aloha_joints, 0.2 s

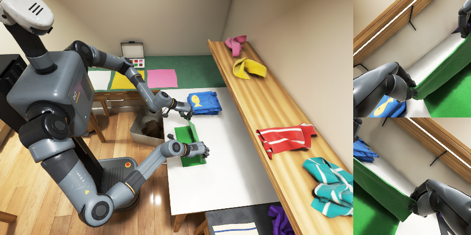R joints 24 49 -51 101 -2 -43 68, 637 -169 910, 34 4 -94, 93 12 34, 0, tips 16 49 122, 25 62 124, 6 63 125, -13 56 121. L joints 37 42 -65 102 -6 -60 82, 619 70 916, 32 -2 -95, -94 5 -32, 0, tips 16 -39 124, 24 -50 125, 6 -50 125, -13 -48 121. Torso joints 722. Base. Camera 413 -574 1721, 13 63 -77, 99 -14 5
[0.639, 0.732, -1.143, 1.775, -0.098, -1.042, 1.429, 0.00, 0.016, -0.039, 0.124, 0.024, -0.050, 0.125, 0.006, -0.050, 0.125, -0.013, -0.048, 0.121, 0.424, 0.858, -0.883, 1.769, -0.031, -0.755, 1.183, 0.00, 0.016, 0.049, 0.122, 0.025, 0.062, 0.124, 0.006, 0.063, 0.125, -0.013, 0.056, 0.121, 0.722, 0.000, 0.000, 0.000]

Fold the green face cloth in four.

[0.562, 0.736, -1.153, 1.785, -0.288, -1.010, 1.519, 0.00, 0.023, -0.079, 0.102, 0.022, -0.026, 0.112, 0.006, -0.038, 0.118, -0.012, -0.048, 0.120, 0.317, 0.826, -0.836, 1.768, -0.227, -0.688, 1.261, 0.00, 0.022, 0.080, 0.103, 0.023, 0.043, 0.116, 0.006, 0.050, 0.120, -0.013, 0.056, 0.121, 0.722, 0.000, 0.000, 0.000]
